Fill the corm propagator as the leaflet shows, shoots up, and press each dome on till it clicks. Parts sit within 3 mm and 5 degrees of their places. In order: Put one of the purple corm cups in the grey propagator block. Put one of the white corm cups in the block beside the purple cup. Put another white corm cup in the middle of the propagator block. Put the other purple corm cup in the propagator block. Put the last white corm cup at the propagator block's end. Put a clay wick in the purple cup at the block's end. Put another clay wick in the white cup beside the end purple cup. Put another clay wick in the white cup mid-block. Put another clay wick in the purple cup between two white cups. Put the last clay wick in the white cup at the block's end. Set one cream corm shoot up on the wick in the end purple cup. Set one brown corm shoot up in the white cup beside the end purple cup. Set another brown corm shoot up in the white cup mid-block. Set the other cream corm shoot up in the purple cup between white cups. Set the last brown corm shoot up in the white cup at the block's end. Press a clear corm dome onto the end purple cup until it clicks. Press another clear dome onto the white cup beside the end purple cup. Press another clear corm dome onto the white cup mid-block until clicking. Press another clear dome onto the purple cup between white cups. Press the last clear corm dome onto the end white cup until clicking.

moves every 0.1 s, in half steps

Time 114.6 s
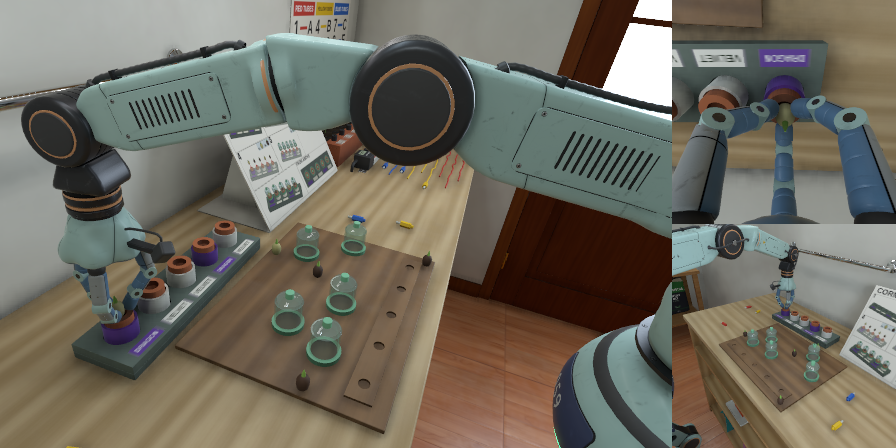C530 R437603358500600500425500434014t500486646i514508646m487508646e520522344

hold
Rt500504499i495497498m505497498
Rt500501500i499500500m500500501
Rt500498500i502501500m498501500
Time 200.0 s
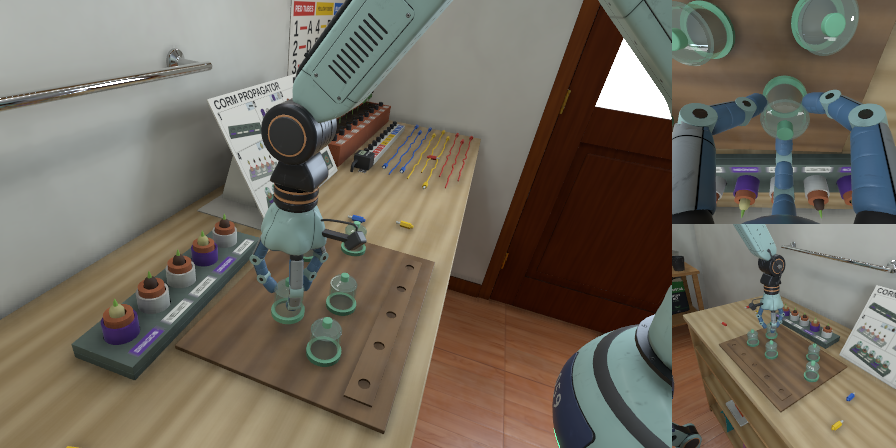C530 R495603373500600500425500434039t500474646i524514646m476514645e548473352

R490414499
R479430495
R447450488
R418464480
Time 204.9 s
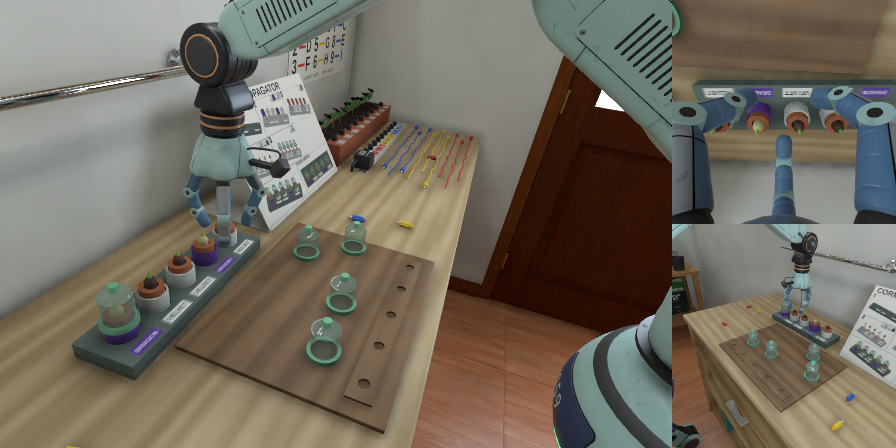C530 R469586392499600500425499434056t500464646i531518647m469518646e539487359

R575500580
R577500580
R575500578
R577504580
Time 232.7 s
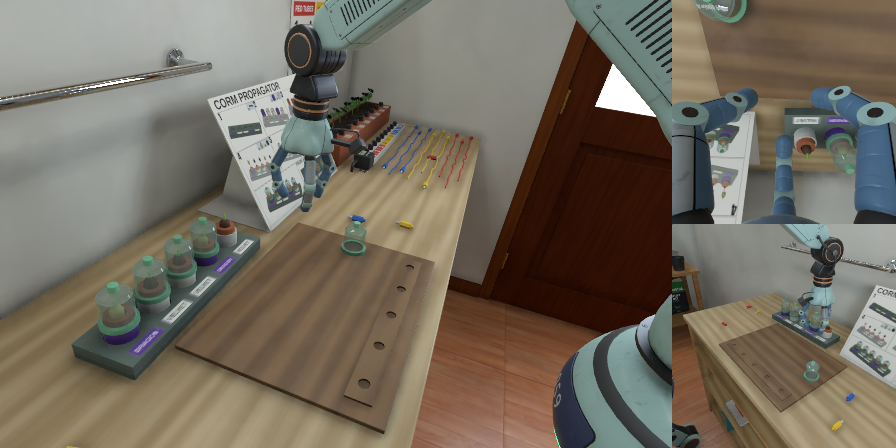C530 R498586423498600501425499434056t500465647i531518647m469518647e555478373

R602504538500500500500
R594514534
R586524531
R561538521500500500500
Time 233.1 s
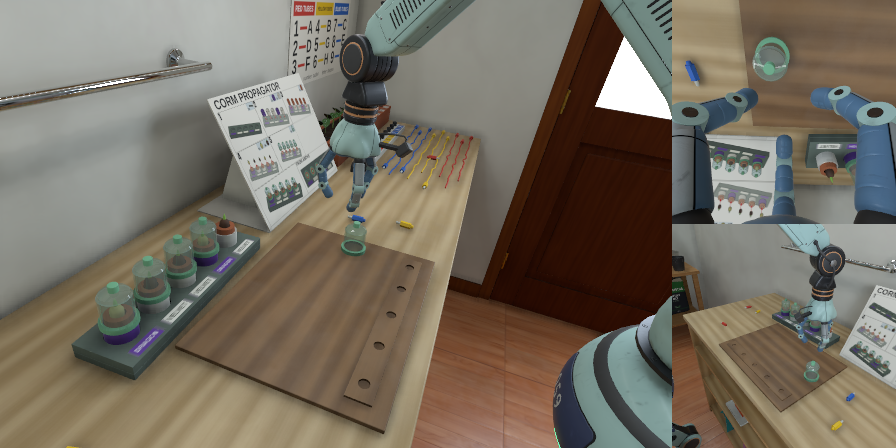C530 R519589430497600501425499434056t500465647i531518647m469518647e564473376

R536546514
R517544507
R506534503
R500518500
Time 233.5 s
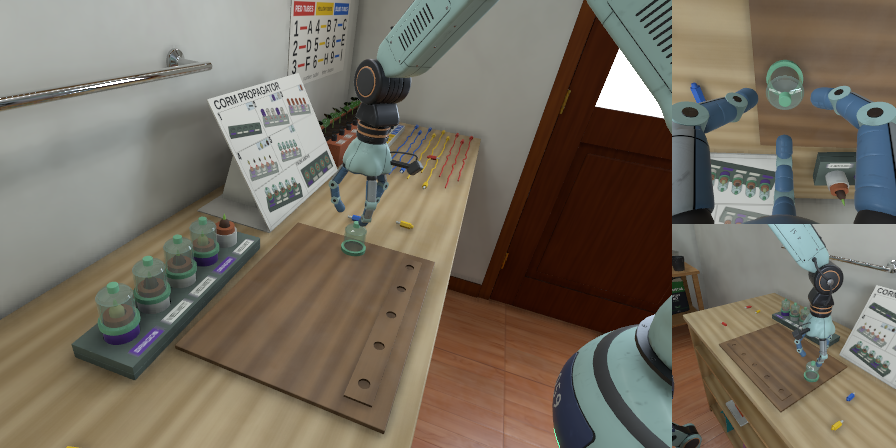C530 R524597432497600501425498434056t500465647i531518647m469518647e564476380

R500506498502500500500
hold
R500500500
hold
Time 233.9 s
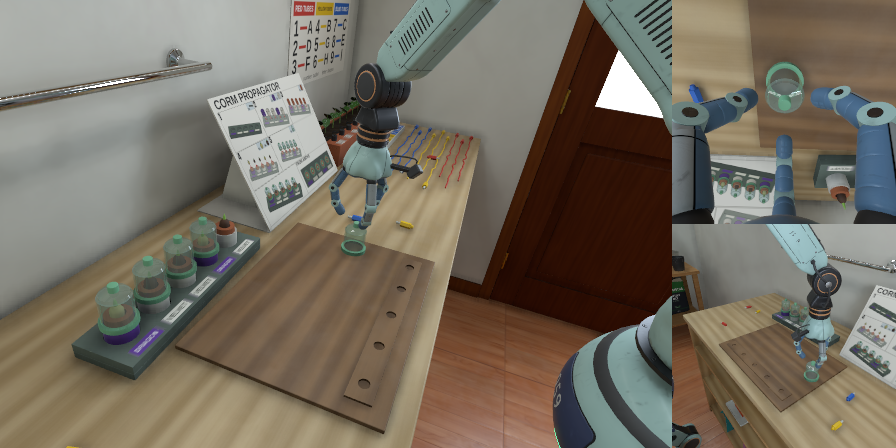C530 R524598432497600502425499434056t500465647i531518647m469518647e563477380

hold
R498514498
R498530498
R500540500
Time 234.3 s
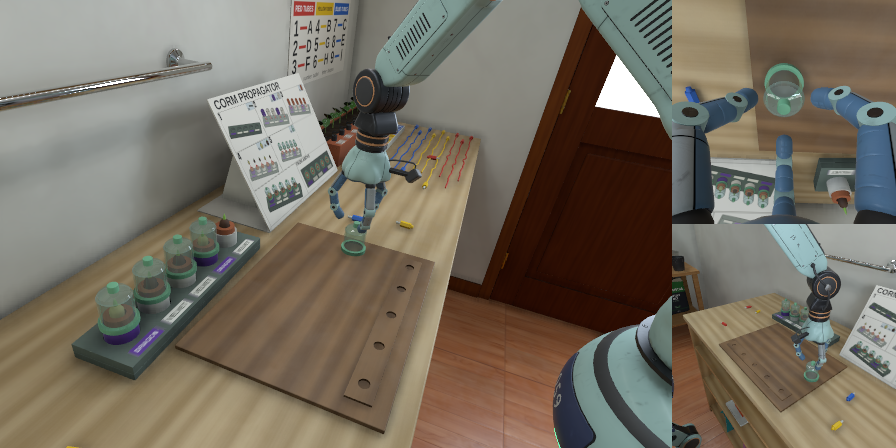C530 R524601432497600502425499434056t500465647i531518647m469518647e562478381

R500540500
R500530500
R500520498
R500510500
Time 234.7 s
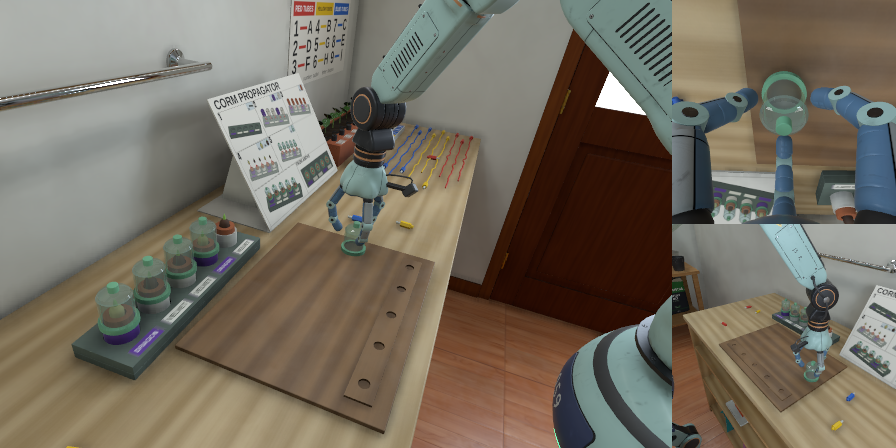C530 R524608432497600502425499434056t500465647i531518647m469518647e561482383

R500504500
hold
hold
Rt500506500i495497500m504497500
hold
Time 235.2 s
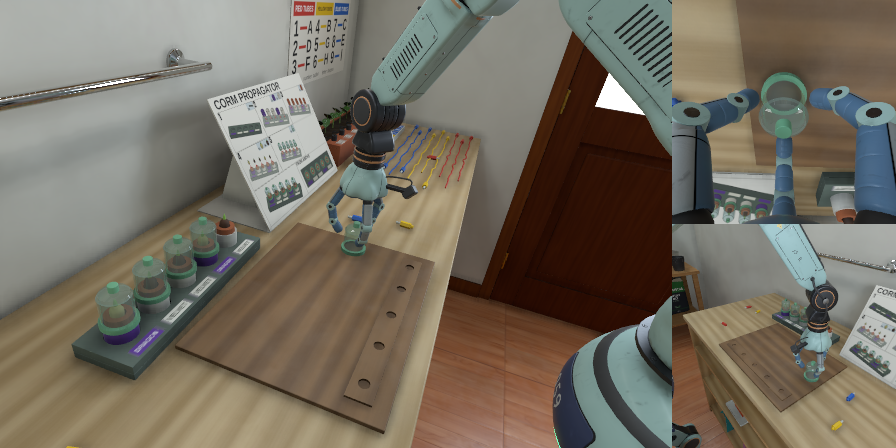C530 R524609432497600502425499434051t500468647i529517647m471517647e560482383

Rt500506500m504497500
Rt500506500i495497500m505497500
Rt500506500i495497500m505497500
Rt500501500i499500500m505497500
Rt500507497i492495497m508496497
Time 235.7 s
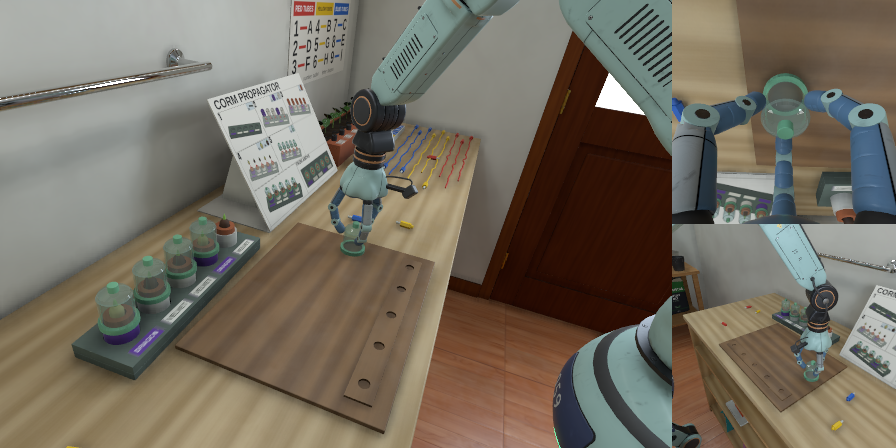C530 R524608432497600502425499434042t500472648i526515647m475515647e560482383

Rt500513495i484491493m515491493
Rt500513495
hold
R500490500
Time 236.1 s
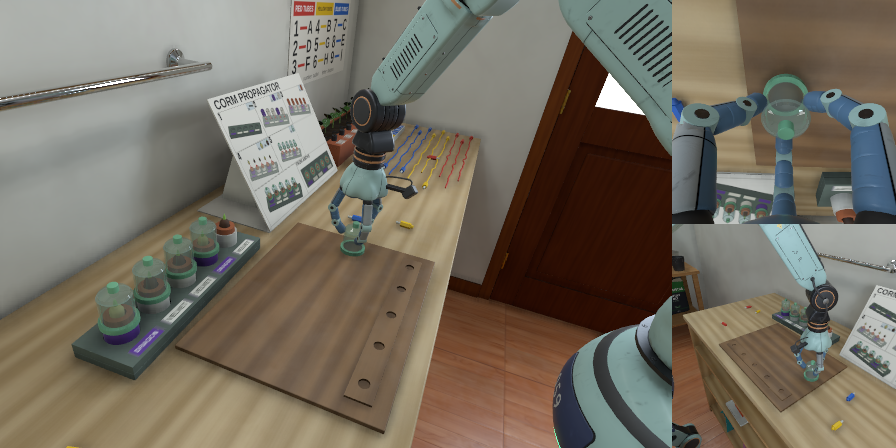C530 R524609432497600502425499434039t500474647i525514647m476514646e560482383

R500474500
R500452500
R500428500
R500412500
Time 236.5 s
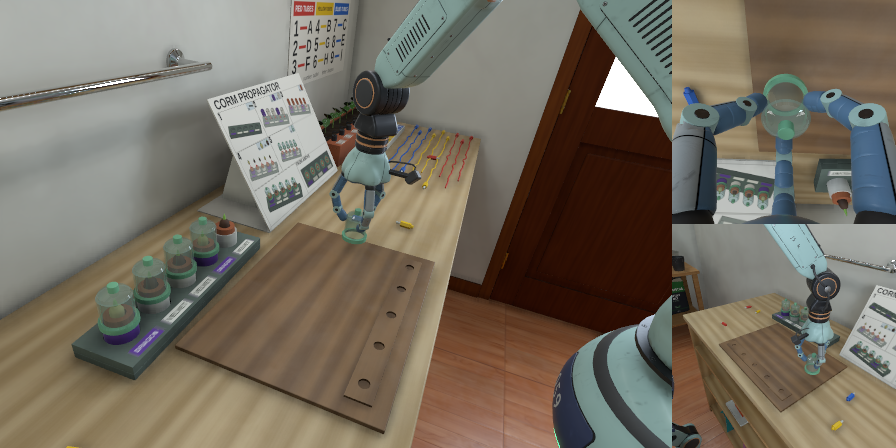C530 R524598432497600502425499434039t500474647i525514647m476514646e563477380

R500414500t500512495i484491493m515491493
R488424500t500514494i482489492m517490492
R470440497t500516494i480488491m519489491
R445456492t500516493i479488490m519489490
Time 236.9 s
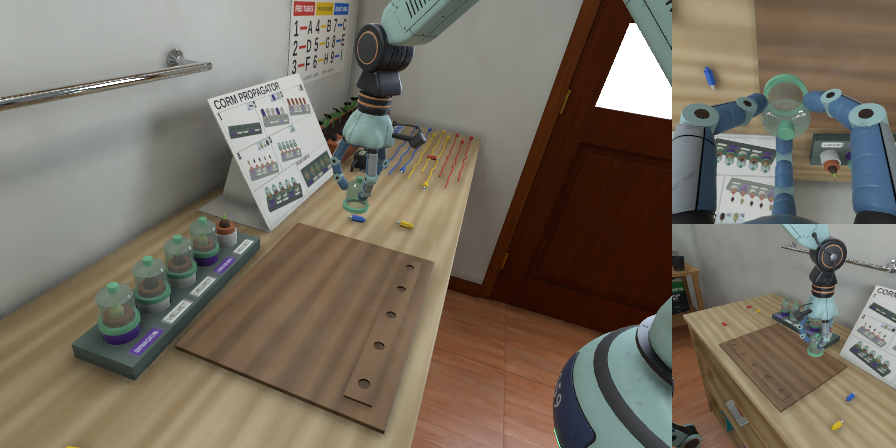C530 R521582432497600502425499434039t500474646i525514646m476514646e567470374

R421470488t500511496i485492494m513492494
R405484486
R399492485t500512496i483491493m514491494
R397498484
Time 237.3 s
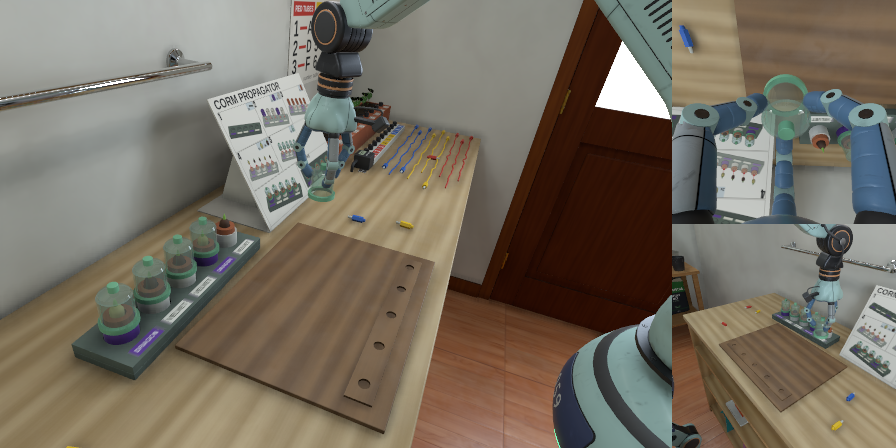C530 R502577429497600502425499434039t500474646i525514646m476514646e558475373

R397500484i484491493
R399502485t500514495i482490492m517490493
R399502485t500512495i484491493m515491494
R399506485t500514494i482490492m517490492
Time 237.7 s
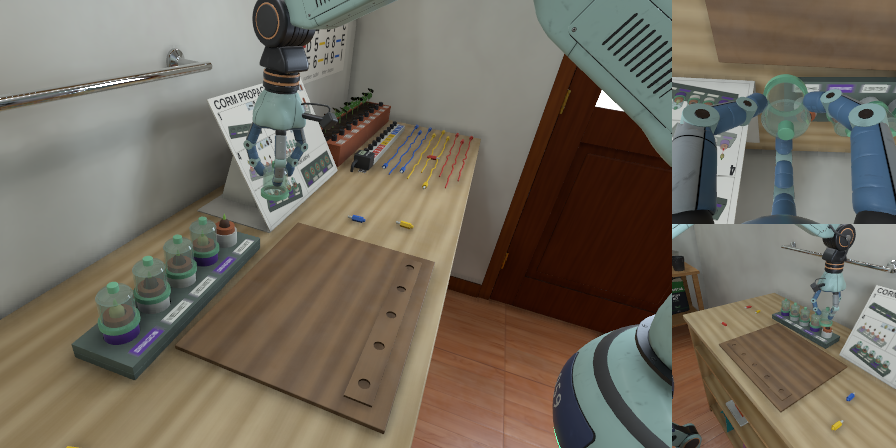C530 R480577425498600502425499434039t500474647i525514646m476514646e547488374

R401510487t500515494i480489491m519489491
R415516489t500516493i479488490m520489490
R433524490
R455530493
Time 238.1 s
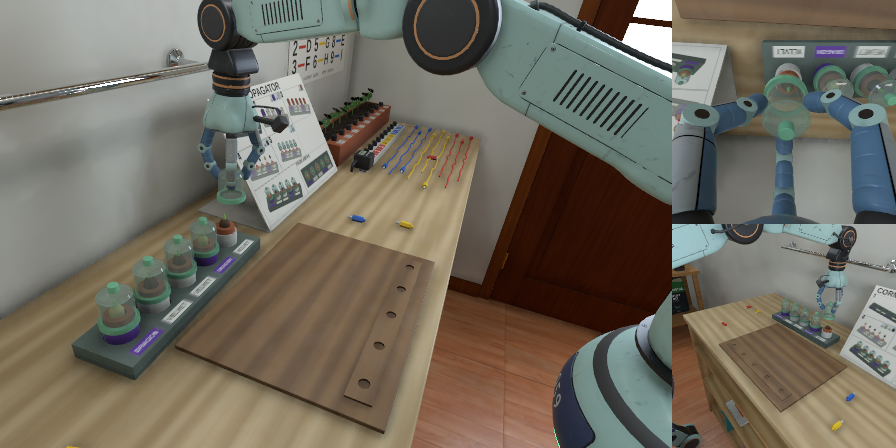C530 R461581423498600502425499434039t500475646i525515646m476514646e535509375

R480530499
R494522501t500510496i485491493m513491494
hold
R500502500
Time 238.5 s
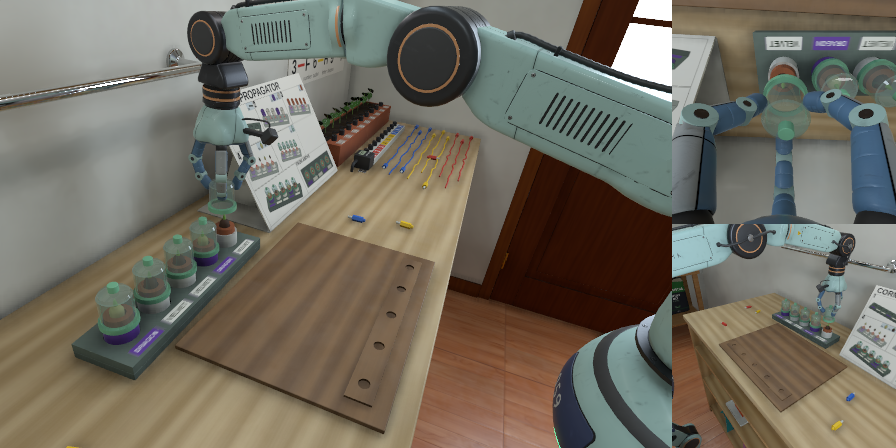C530 R459585422497600502425499434039t500474646i525514646m476514646e534516375

Rt500512496i484491494m515492494
Rt500514495i482490493m517491493
R502508502t500517493i479489490m520489490
R506522503t500514495i482490492m517491493
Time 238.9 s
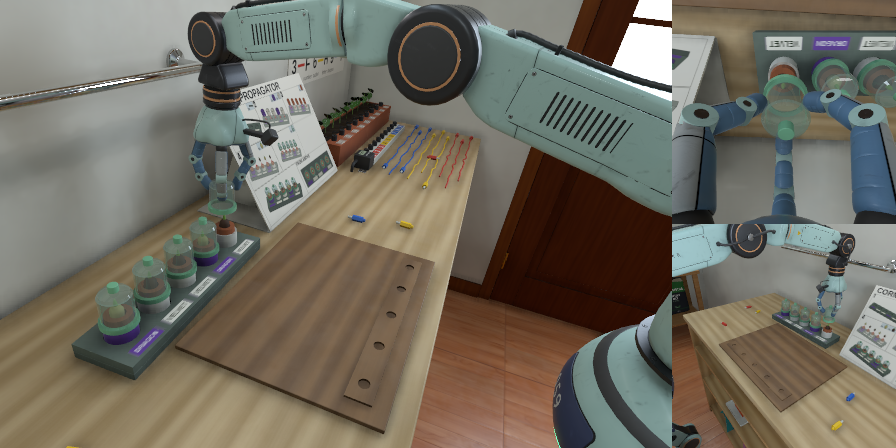C530 R459586423497600502425499434039t500474646i525514646m476514646e534515375

R506532503t500511496i485492494m514492495
R502538502
R500538500m514492494
R500534500
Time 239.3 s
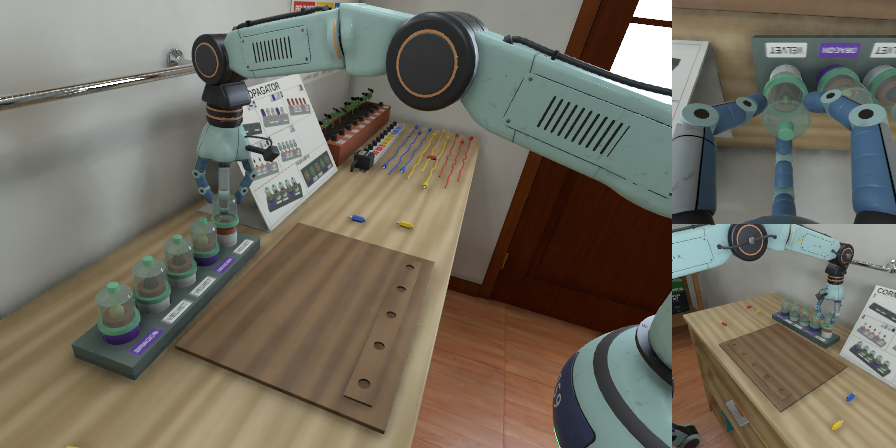C530 R459594423497600502425499434039t500474646i525515646m475514646e534517376

R500524500
R500522500
R500520500
R500520500
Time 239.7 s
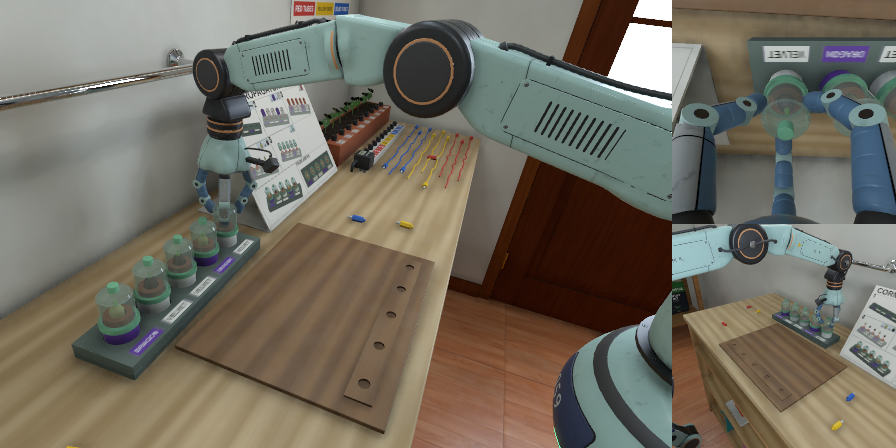C530 R459598423497600502425499434039t500474646i525514646m476514646e533519376

R500522498t500513495i483490492m516492493
R500522500t500515494i481489491m518490492
R500524500t500516494i479488491m521489491
Ri480488491m520489491
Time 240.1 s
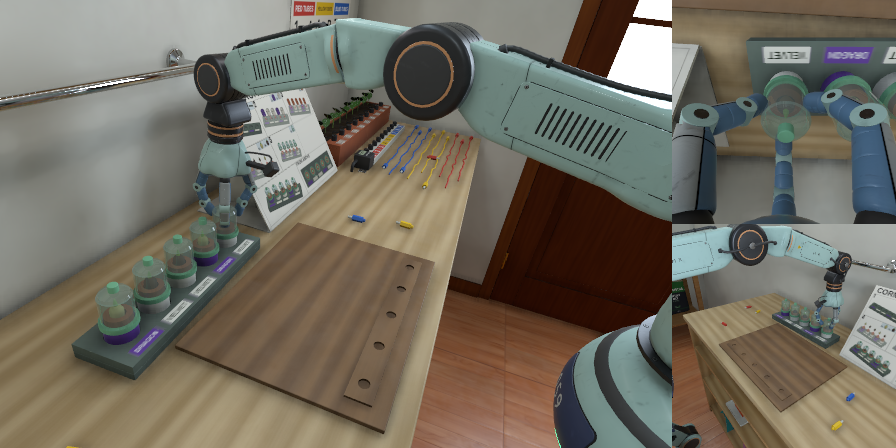C530 R459600423496600502425498434039t500474646i525515645m476514645e533520376

hold
hold
R500512498t500508497i489494496m511494496
R500506498t500501500i499500500m501500500
R500502500t500498500i502501500m498501500
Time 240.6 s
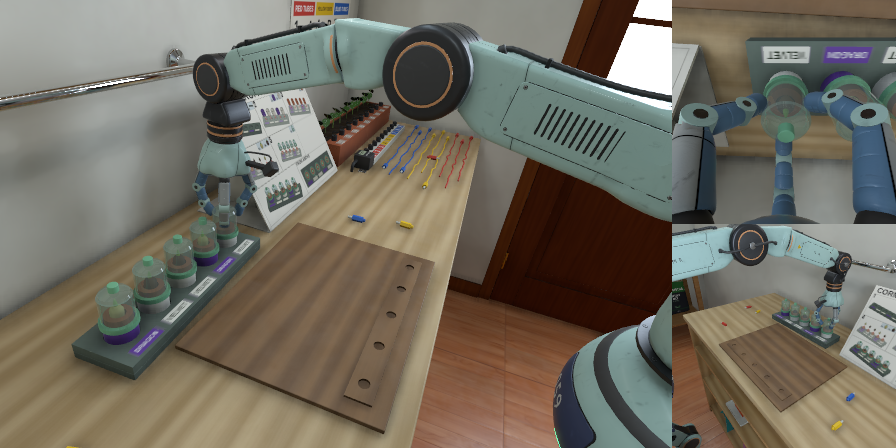C530 R459599423497600502425499434041t500473646i526515646m474515646e533520376

R500496500t500496500i503502500m497502500
R500484500t500488500i509505500m491505500
R500466500t500484500i513507500m487508500
R502444500t500488501i509504501m491505501
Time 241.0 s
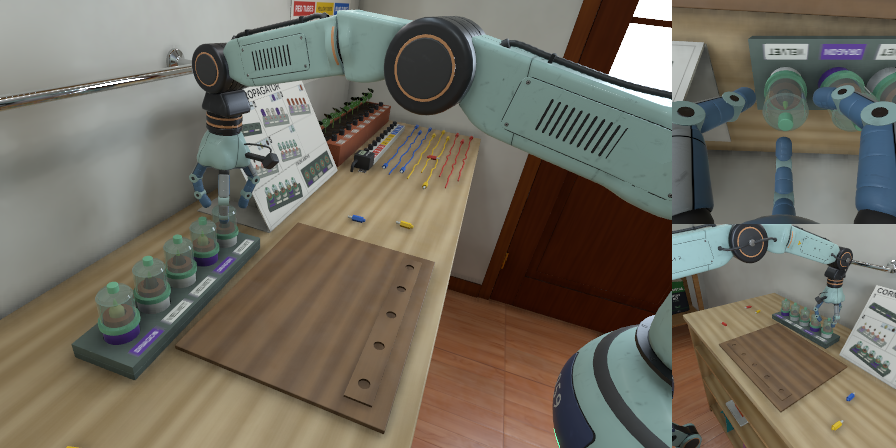C530 R459595423497600502425499434065t500460646i535521646m465520646e533518376

R505428497t500495500
R516422488t500499500
R534430479m501500500
R551436469
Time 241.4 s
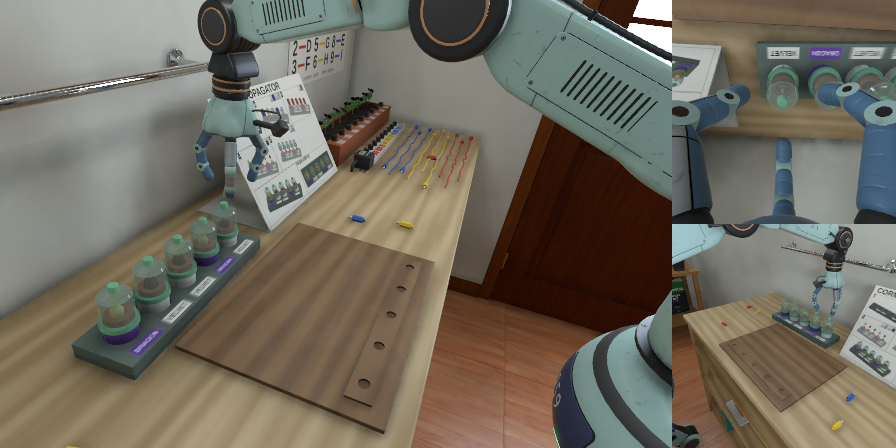C530 R464579420496600502425499434070t500457647i538521647m462522647e537503373

R563448461
R560458463
R551470469
R538480477
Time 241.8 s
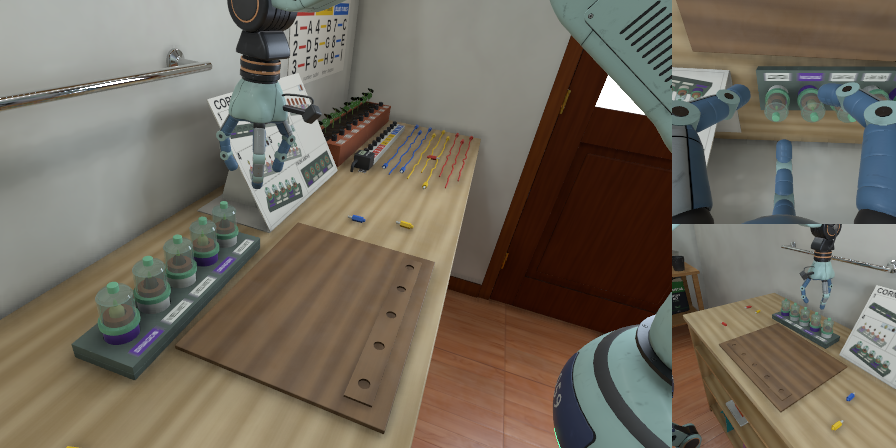C530 R476571412496600502425498434070t500457647i538521647m463522647e547482367

R524488485
R511494492
hold
hold
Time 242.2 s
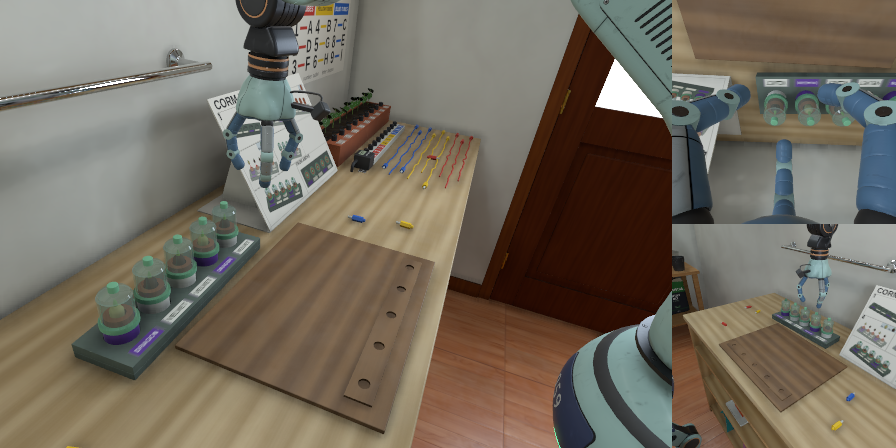C530 R478570411497600502425499434070t500457647i538521647m463522647e549478365

hold
hold
hold
hold
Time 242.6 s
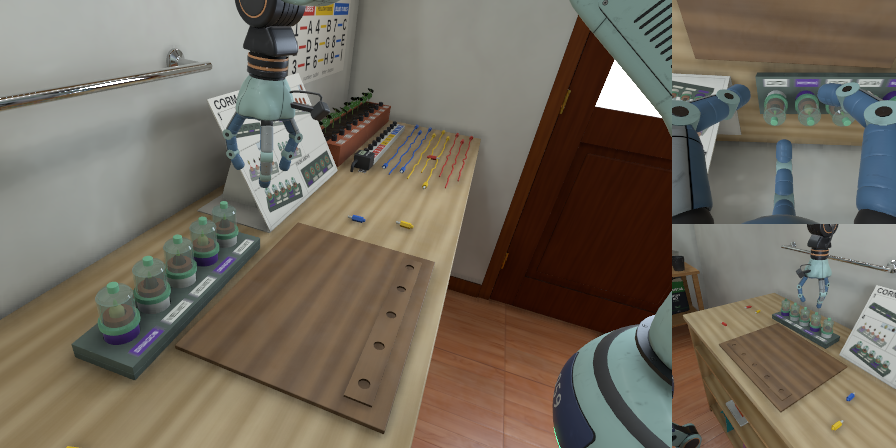C530 R478570411497600502425499434070t500457647i538521647m463522647e549479365

hold
hold
hold
hold
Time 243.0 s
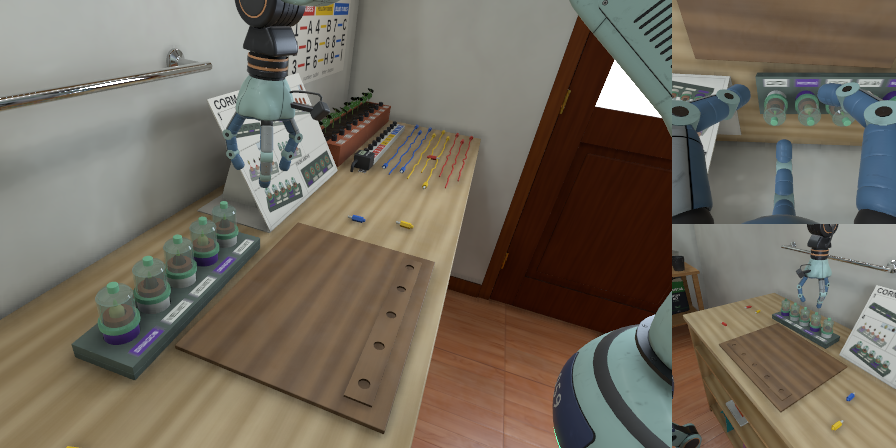C530 R478570411497600502425499434070t500457647i538521647m463522647e549479365

done
